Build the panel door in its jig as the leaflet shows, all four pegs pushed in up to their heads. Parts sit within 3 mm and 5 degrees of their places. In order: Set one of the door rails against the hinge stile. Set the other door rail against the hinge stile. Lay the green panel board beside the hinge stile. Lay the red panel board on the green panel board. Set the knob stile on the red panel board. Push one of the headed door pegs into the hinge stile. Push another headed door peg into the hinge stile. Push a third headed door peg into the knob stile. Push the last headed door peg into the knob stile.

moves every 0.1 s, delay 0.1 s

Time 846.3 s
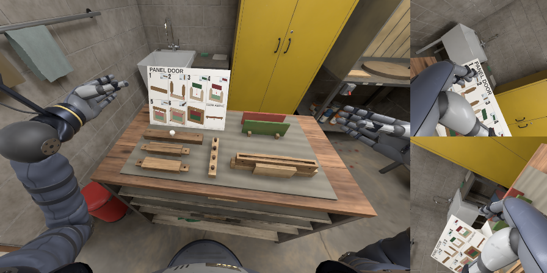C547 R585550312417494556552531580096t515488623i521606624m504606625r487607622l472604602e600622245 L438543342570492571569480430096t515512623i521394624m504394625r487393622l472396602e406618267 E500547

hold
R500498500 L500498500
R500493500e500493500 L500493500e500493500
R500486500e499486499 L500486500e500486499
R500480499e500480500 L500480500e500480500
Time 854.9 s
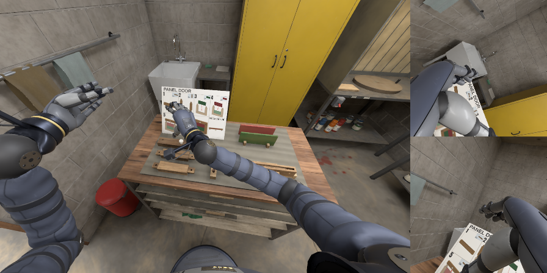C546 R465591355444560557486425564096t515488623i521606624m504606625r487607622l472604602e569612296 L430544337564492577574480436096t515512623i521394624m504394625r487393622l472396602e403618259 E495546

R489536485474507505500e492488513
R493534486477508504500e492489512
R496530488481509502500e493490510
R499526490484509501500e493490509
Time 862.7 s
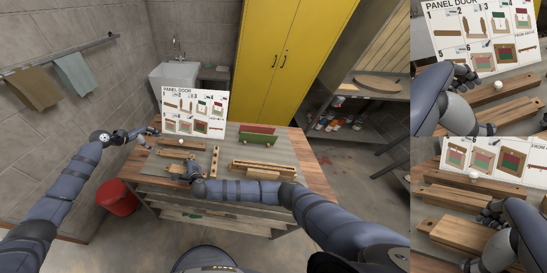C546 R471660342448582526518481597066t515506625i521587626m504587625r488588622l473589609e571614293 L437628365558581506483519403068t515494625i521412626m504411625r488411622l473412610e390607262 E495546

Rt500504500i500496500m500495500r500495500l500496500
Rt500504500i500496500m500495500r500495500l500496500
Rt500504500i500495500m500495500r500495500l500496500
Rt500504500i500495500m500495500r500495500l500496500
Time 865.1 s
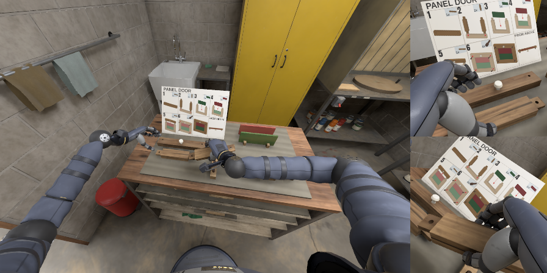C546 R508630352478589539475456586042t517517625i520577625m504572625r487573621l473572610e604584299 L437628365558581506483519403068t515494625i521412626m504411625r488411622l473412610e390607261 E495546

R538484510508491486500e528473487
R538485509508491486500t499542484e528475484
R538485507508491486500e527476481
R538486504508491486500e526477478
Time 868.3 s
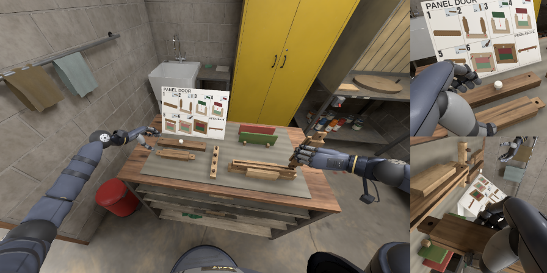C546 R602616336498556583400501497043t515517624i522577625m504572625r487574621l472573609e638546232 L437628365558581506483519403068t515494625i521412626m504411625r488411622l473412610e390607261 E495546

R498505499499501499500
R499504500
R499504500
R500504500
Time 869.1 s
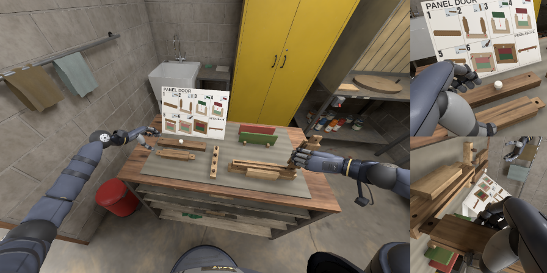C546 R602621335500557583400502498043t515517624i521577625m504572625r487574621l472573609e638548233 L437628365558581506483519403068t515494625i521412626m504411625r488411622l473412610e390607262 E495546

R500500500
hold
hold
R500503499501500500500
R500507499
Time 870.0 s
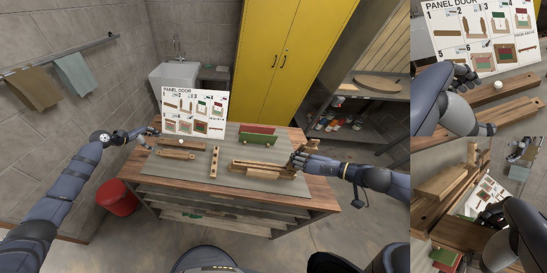C546 R602626335500556583400502498043t515517624i521576625m504572625r488574622l473573609e638549235 L437628365558581506483519403068t515494625i521412626m504411625r488411622l473412610e390607262 E495546

R500507499
hold
hold
hold
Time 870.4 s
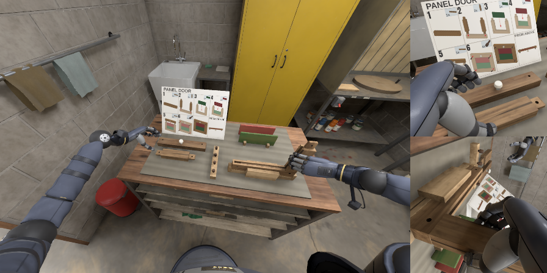C546 R602628335500556583400502498043t515517624i521576625m504572625r488574622l472573609e638550236 L437628365558581506483519403068t515494625i521412626m504411625r488411622l473412610e390607262 E495546

Rt500533491i499482496m500493499r500495499
Rt500512498i500494499m500498499r500498500l500499500
Rt500499500i500501500m500501500r500501500l500501500
Rt500498500i501502500m500502500r500502500l500503500
Rt500498500i500503500m500503500r500504500l500504500
Rt500497500i500504500m500504500r500505500l500504500
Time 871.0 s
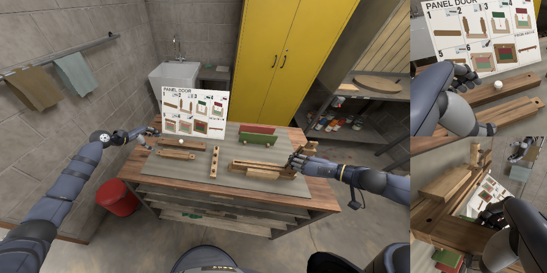C546 R602628335500556583400502498047t515514624i521578625m504574625r487575622l472575609e638550236 L437628365558581506483519403068t515494625i521412626m504411625r488411622l473412610e390607262 E495546

Rt500490499i500512500m500513500r500511500l500513500
Rt500490500i500511500m500514500r500511500
Rt500494500i500505500m500509500
Rt500499500i500499500
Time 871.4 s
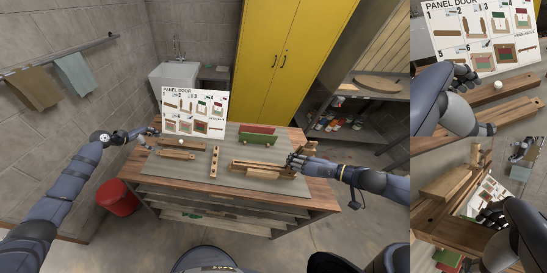C546 R602628335500556583400502498069t515505624i521590625m504588625r487587622l472589609e638550236 L437628365558581506483519403068t515494625i521412626m504411625r488411622l473412610e390607262 E495546

Rl500502500
hold
hold
R499495485 L517507498500499500500
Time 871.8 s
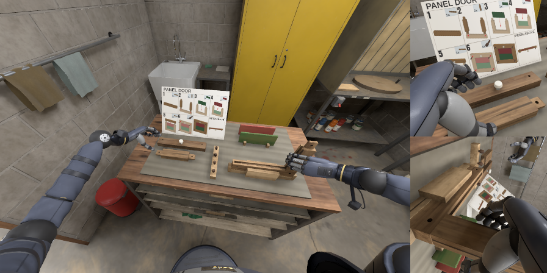C546 R602628335500556583400502498068t515505624i521588625m504588625r487589622l473589609e638550236 L437628365558581506483519403068t515494625i521412626m504411625r488411622l473412610e390607262 E495546

R499489469501501500500 L534514497
R504485464501505500500 L541517496500499500500
R510484469500509501500 L537518497501498500500
R517486481500513501500 L530523502
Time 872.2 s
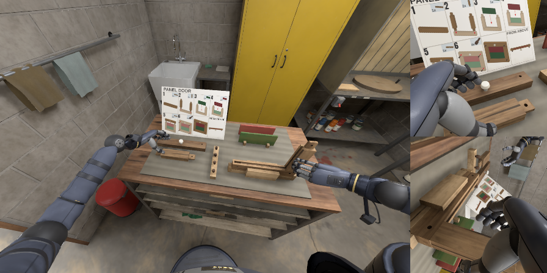C546 R604622322506555583400502505068t515505624i521588625m504588625r487589622l473589609e636545222 L453635364558581507485519403068t515494625i521412626m504411625r488411622l473412610e396612262 E495546

R522487492500517501500 L520528507
R523488499500518501500 L511530510
R524488500500518501500 L504528511
R524488499501518501500 L501517506
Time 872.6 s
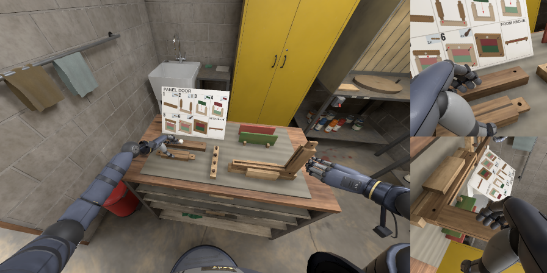C546 R613618320524555580404501528068t515505624i521588625m504588625r487589622l473589609e633543213 L458646367558581507485519403068t515494625i521412626m504411625r488411622l473412610e402616263 E495546

R524488499501519501500
R523488499501519502500 L500500500
R522487501500518502500
R521488505500518503500
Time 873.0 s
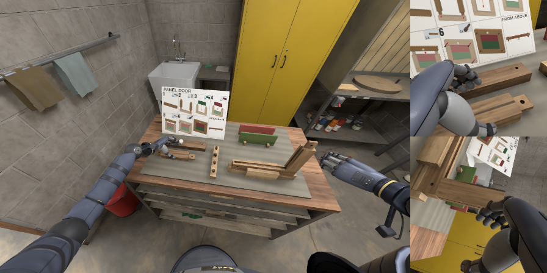C546 R626612320546556569418498557068t515505624i521588625m504588625r487589622l473589609e630547204 L459649368558581507485519403068t515494625i521412626m504411625r488411622l473412610e404616265 E495546

R519488509500518503500
R516487512501518505500
R512487515501517506500e505511509
R507488520501516508500
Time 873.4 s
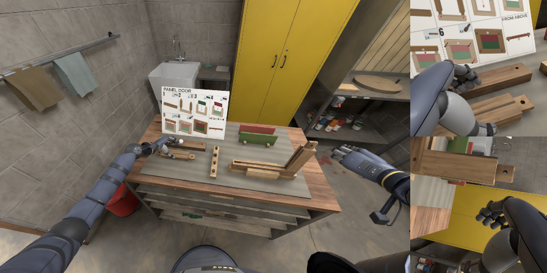C546 R633607323557559557434493574068t515505624i521588625m504588625r487589622l473589609e630551204 L459649368558581508485519403068t515494625i521412626m504411625r488411622l473412610e404616265 E495546

R503488526501515509500
R496488533502514511500
R491489538502512513500 L500500500
R487490541502511514500
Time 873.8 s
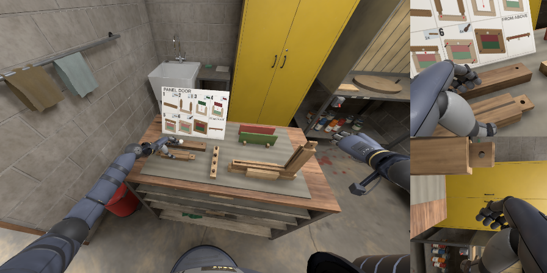C546 R632602337557569544456481588068t515505624i521588625m504588625r487589622l473589609e636556219 L459649368558581508485519403068t515494625i521412626m504411625r488411622l473412610e404616265 E495546

R484490542503510515500
R483490542503510515500
R483490542503510515500
R483491543503510515500
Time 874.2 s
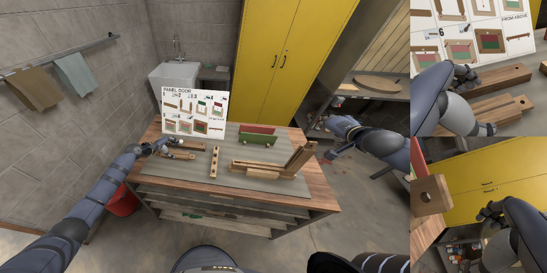C546 R625599355547580538476470592068t515505624i521588625m504588625r487589622l473589609e638555241 L459649368558581508485519403068t515494625i521412626m504411625r488411622l473412610e404616265 E495546

R484491543503510515500
R484491542503510515500
R485491539503509514500
R491494524502505508500
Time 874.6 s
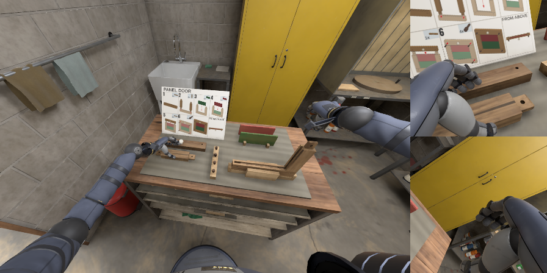C546 R618596372534587535495464593068t515505624i521588625m504588625r487589622l473589609e637553256 L459649368558581508485519403068t515494625i521412626m504411625r488411622l473412610e404616264 E495546

R497498507
R500499499501500500500
hold
hold
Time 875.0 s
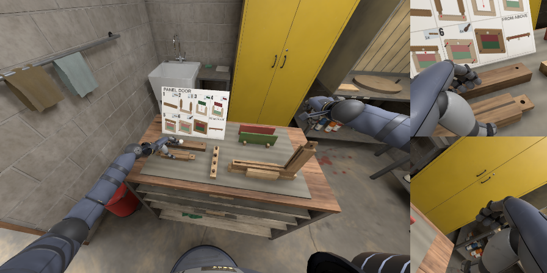C546 R617595376531588536500462593068t515505624i521588625m504588625r487589622l473589609e635552263 L459649368558581508485519403068t515494625i521412626m504411625r488411622l473412610e404616265 E495546

L499509501
L499517501
L500519500
L500517499
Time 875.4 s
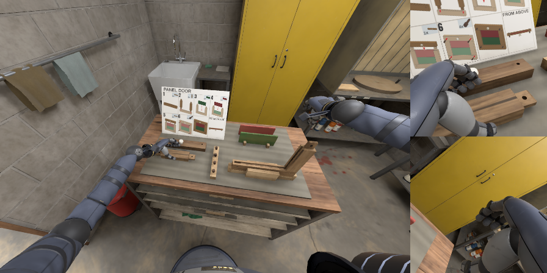C546 R617595376531588536499462593068t515505624i521588625m504588625r487589622l473589609e635552262 L459654368558581507485519403068t515494625i521412626m504411625r488411622l473412610e406617264 E495546

L500516499
L500514499
L500509500
hold
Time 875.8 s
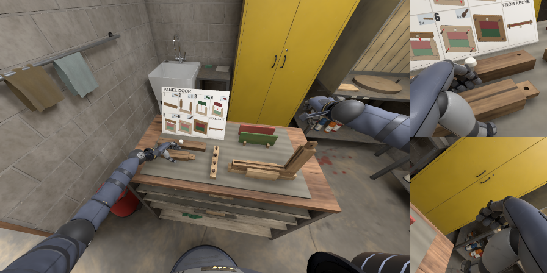C546 R617595376531588536499462593068t515505624i521588625m504588625r487589622l473589609e635552263 L458660368558581507485519403068t515494625i521412626m504411625r488411622l473412609e408618264 E495546

Ll499497499
hold
Lt500497500i500503500m500504500r500504500
Lt500496500i500504500m500505500r500505500
Lt500496500i500504500m500505500r500505500
Lt500496500i500504500m500505500r500505500
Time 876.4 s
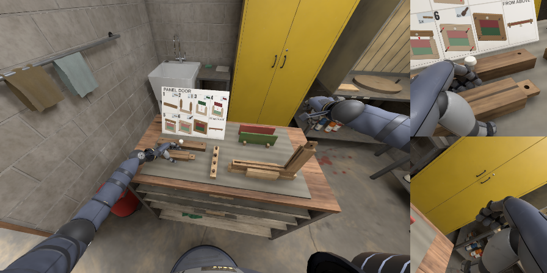C546 R617595376531588536499462593068t515505624i521588625m504588625r487589622l473589609e635552263 L458660368558581507485519403063t515492625i521415626m504414625r488414622l473411609e408619264 E495546

Lt500496500i500504500m500505500r500505500
Lt499496500i500505500m500505500r500505500
Lt499496500i500505500m500505500r500505500
Lt500496500i500505500m500505500r500505500
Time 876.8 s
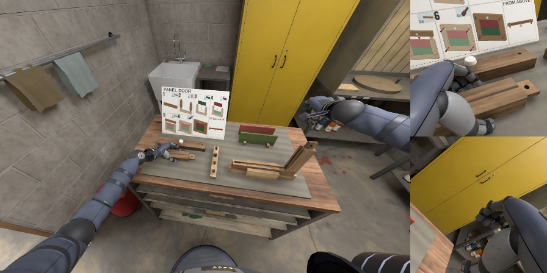C546 R617595376531588536499462593068t515505624i521588625m504588625r487589622l473589609e635552263 L458660368558581508485519403051t515487625i521420626m504421625r488421622l473411609e408619264 E495546

Lt500496500i500500499m500505500r500505500
Lt500501500i500499500m500505500r500505500
Lt500493499i500505499m500502499l500499500
Lt502476495i500514498m500505498
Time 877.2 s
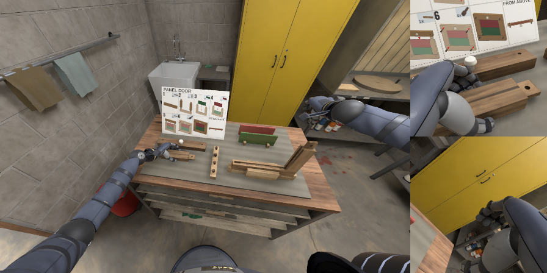C546 R617595376531588536499462593068t515505624i521588625m504588625r487589622l473589609e635552263 L458660368558581507485519403048t515487625i521421625m504426626r488426622l473411609e408619264 E495546

Lt503461489i499521496m500508497r500505499l500501500
Lt504458486i499522495m500510497r500506499
L500496500t503458485i499525494m500511497r500507498l500502501
L503483499501501501500l500502501
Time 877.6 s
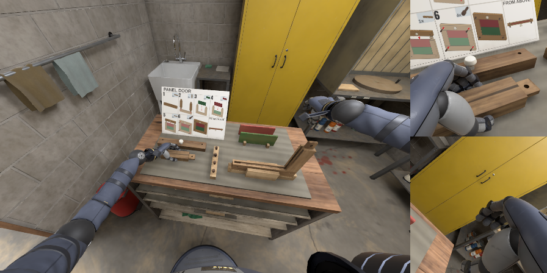C546 R617595376531588536499462593068t515505624i521588625m504588625r487589622l473589609e635552263 L458660368558581507485519403043t516483624i520423625m504427625r487426622l473411609e408619264 E495546

R500500499 L505468498502502502500m501511497
L509460496504504504500l500501500
L513460494507506505500l500499500
L519464492509508506500
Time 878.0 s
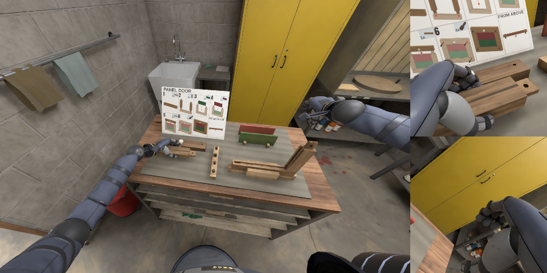C546 R617595376531588536499462593068t515505624i521588625m504588625r487589622l473589609e635552262 L461647367555583509480523405042t516483624i520423625m504428625r487426622l473414610e404616264 E495546

L523469490511510508500
L525473488511510509500
L525475488512510508500
L525476488512511508500t501459485
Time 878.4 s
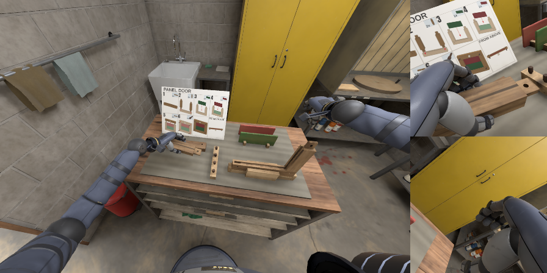C546 R617595376531588536499462593068t515505624i521588625m504588625r487589622l473589609e635552262 L471634363546588516464534413042t516483624i520423625m504428625r487426621l473413610e403615265 E495546

L524476488512511509500
L524478488511511509500
L525479489511511508500
L525481489512511508500
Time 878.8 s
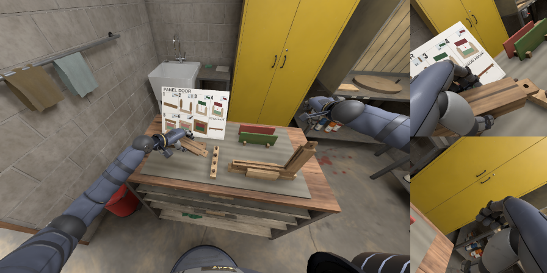C546 R617595376531588536499462593068t515505624i521588625m504588625r487589622l473589609e635552262 L481625358537590525445542428042t516483624i520423625m504428625r487426622l473413610e404613269 E495546

L525483490512511509500
L525485490512511509500
L525486491512511508500
L524488491511511508500
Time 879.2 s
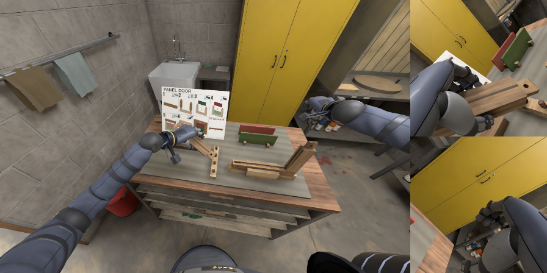C546 R617595376531588536499462593068t515505624i521588625m504588625r487589622l473589609e635552262 L492618354530589535429546446042t516483624i520423625m504428625r487426621l473413610e406611274 E495546

L524490491511510509500
L525491492512510509500t500459485
L525492492512511508500
L524494492512511508500
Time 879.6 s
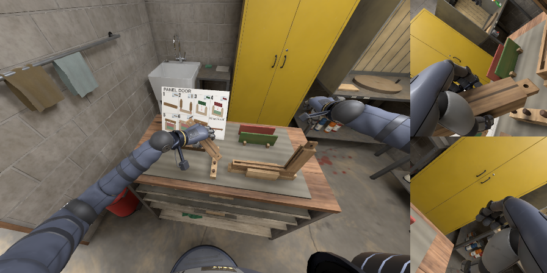C546 R617595376532588536499462593068t515505624i521588625m504588625r487589622l473589609e635552262 L502614352525586545417543464042t516483624i520423625m504428625r487426622l473413610e409610278 E495546

L525496492512511509500
L525497493512511509500
L524497494512510508500
L524499494511510508500
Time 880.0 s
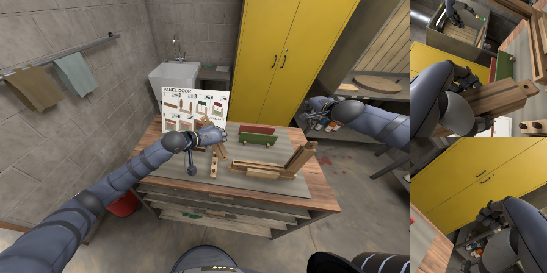C546 R617595376532588536499462593068t515505624i521588625m504588625r487589622l473589609e635552262 L514612349522579558407535489042t515483624i520423625m504428625r487426622l473413610e415607285 E495546

L525499494511511509500
L524500494512511509500
L524500494512511508500
L524499494512511508500
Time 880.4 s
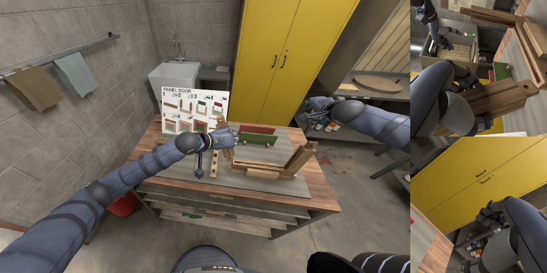C546 R617595376531588536499462593068t515505624i521588625m504588625r487589622l473589609e635552262 L525611347522571567403522509042t515483624i520423625m504428625r487426622l473413610e421603290 E495546

L524500494512510509500
L524501494512510509500
L523502494511510508500
L517508496508508506500
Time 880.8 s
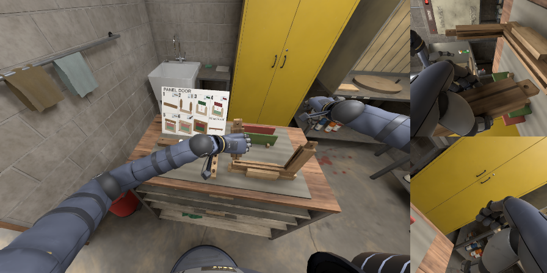C546 R617595376532588536499462593068t515505624i521588625m504588625r487589622l473589609e635552262 L534611345524562575403507525042t515483624i520423625m504428625r487426622l473413610e426600295 E495546

L511514497505505504500
L505510498503503502500
hold
hold
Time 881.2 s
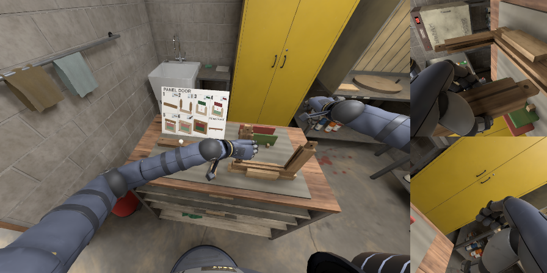C546 R617595376531588536499462593068t515505624i521588625m504588625r487589622l473589609e635552262 L540616344527557578406498534042t515483624i520423625m504428625r487426622l473413610e430599296 E495546

hold
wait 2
L500502500500499500500
L500505501500498501500
L501506500500498501500
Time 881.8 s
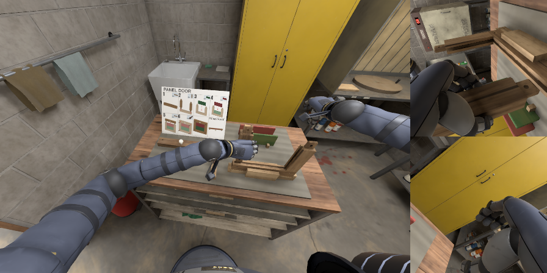C546 R617595376531588536499462593068t515505624i521588625m504588625r487589622l473589609e635552262 L540616344526557578406498533042t515483624i520423625m504428625r487426622l473413610e430600296 E495546

L501505500
L500505500500499501500
L499504500
L499504499500500500500t500459485i500525494m501510498r501507498
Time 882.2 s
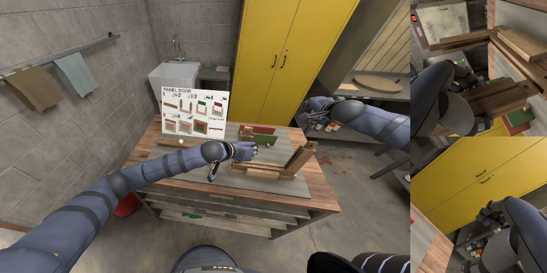C546 R617595376531588536499462593068t515505624i521588625m504588625r487589622l473589609e635552262 L540619345524557579405497531042t515483624i520423625m504428625r487426622l473413610e431601295 E495546

L499504499
L499504500
L498503500
L498502500
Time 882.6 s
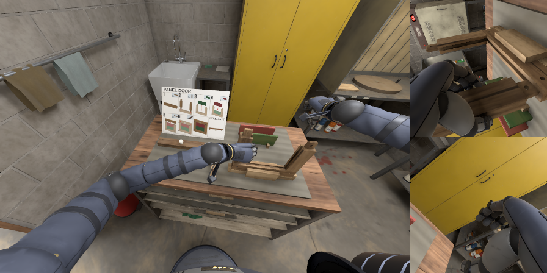C546 R617595376531588536499462593068t515505624i521588625m504588625r487589622l473589609e635552262 L540621345524557579405497531042t514483624i521423625m504427625r488426621l473413610e431602294 E495546

hold
hold
hold
hold
L499503499
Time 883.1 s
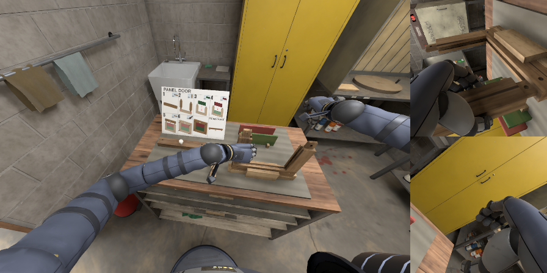C546 R617595376531588536499462593068t515505624i521588625m504588625r487589622l473589609e635552262 L540621345524557579405497531042t514483624i521423625m504427625r488426621l473413610e431602294 E495546

L499507499
L499510499
L499511500
L500512500
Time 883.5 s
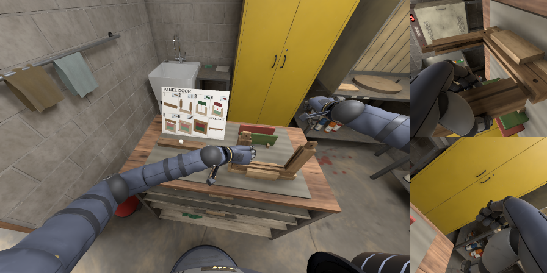C546 R617595376531588536499462593068t515505624i521588625m504588625r487589622l473589609e635552262 L540624344524557579405497531042t514483624i521423625m504427625r488426621l473413610e430603293 E495546

L500511500
L499507499
L499501499500500500500
hold
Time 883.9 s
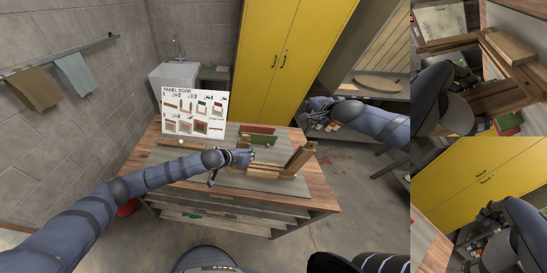C546 R617595376531588536499462593068t515505624i521588625m504588625r487589622l473589609e635552263 L540628344524557579405497531042t514483624i521423625m504427625r488426621l473413610e431605292 E495546

Lt502459485r501507499l499499500
L500501500t501468491i500519496m500507498r501505499
Lt500489498i500507499m500503499r500502500
Lt500501500i500499500m500499500r500499500l501500500
Lt500502500i500498500m500498500r500498500l501499499
Lt500502500i500497500m500496500r500496500l501497499
